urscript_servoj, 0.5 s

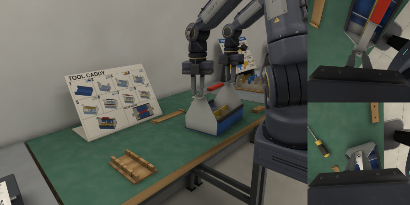R joints -51 36 -53 104 10 54 -85, 441 -159 1029, 0 0 -100, -99 11 0, 18. L joints -59 34 -55 110 9 53 117, 406 136 1033, 0 0 -100, -91 -42 0, 18. Torso joints 575. Base. Camera -103 781 1253, 74 -60 -30, -65 -76 -6
servoj([-0.8881, 0.6323, -0.9201, 1.8094, 0.1717, 0.9480, -1.4915]) # right
rq_move(212) # right
servoj([-1.0343, 0.5873, -0.9677, 1.9177, 0.1615, 0.9216, 2.0442]) # left
rq_move(212) # left
set_torso([0.575])
set_base([0.000, 0.000, 0.0000])

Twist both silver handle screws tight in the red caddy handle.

servoj([-0.7363, 0.5434, -0.6866, 1.8105, -0.0199, 0.9377, -2.2445]) # right
servoj([-1.1293, 0.7161, -1.1529, 1.9187, 0.3689, 0.9507, 2.6223]) # left
set_base([0.000, 0.000, 0.0001])
